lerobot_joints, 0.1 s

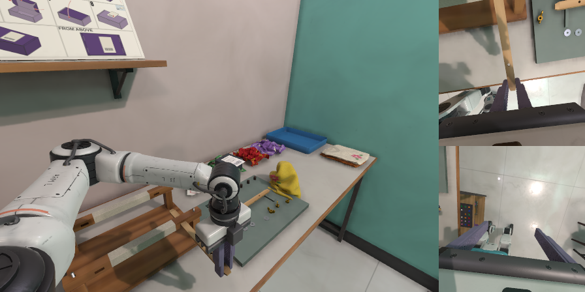R joints 135 32 -106 94 -53 97 -121, 416 -145 416, 0 0 -100, 0 -100 0, 128. L joints 75 73 -84 121 -98 85 137, 368 322 125, 0 0 -100, 100 -2 0, 19. Torso joints 393. Base. Head 49 24. Camera 131 69 616, 60 69 -41, 75 -66 0
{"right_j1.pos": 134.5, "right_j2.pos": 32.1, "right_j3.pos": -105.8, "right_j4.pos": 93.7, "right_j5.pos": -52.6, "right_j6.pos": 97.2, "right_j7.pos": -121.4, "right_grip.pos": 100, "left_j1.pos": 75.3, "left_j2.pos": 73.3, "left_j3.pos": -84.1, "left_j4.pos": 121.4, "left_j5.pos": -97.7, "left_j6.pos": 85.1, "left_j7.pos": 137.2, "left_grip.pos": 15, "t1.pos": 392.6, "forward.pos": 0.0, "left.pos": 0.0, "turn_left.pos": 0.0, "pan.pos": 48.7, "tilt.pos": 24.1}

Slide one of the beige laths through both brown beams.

{"right_j1.pos": 134.5, "right_j2.pos": 32.1, "right_j3.pos": -105.8, "right_j4.pos": 93.6, "right_j5.pos": -52.6, "right_j6.pos": 97.3, "right_j7.pos": -121.4, "right_grip.pos": 100, "left_j1.pos": 74.7, "left_j2.pos": 77.3, "left_j3.pos": -83.6, "left_j4.pos": 119.2, "left_j5.pos": -97.1, "left_j6.pos": 84.3, "left_j7.pos": 131.0, "left_grip.pos": 0, "t1.pos": 392.6, "forward.pos": 0.0, "left.pos": 0.0, "turn_left.pos": 0.0, "pan.pos": 48.6, "tilt.pos": 24.1}
